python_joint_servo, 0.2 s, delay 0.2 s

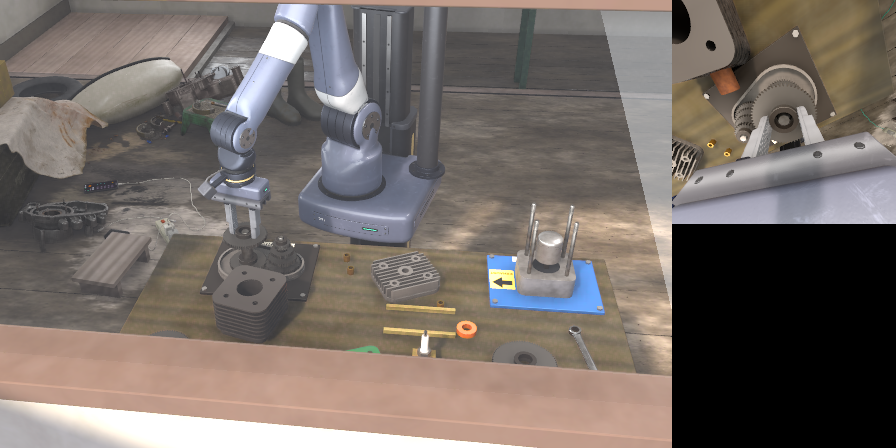R joints 18 23 107 0 50 -18, 394 -111 105, 0 0 -100, 0 -100 0, 39. Torso joints 504. Base. Camera 1474 539 961, -76 -32 -56, -37 93 -2
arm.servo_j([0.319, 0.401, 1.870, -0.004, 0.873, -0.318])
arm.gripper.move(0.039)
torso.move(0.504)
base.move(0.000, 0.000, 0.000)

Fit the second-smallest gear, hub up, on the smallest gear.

arm.servo_j([0.319, 0.508, 1.907, -0.005, 0.729, -0.316])
arm.gripper.move(0.029)
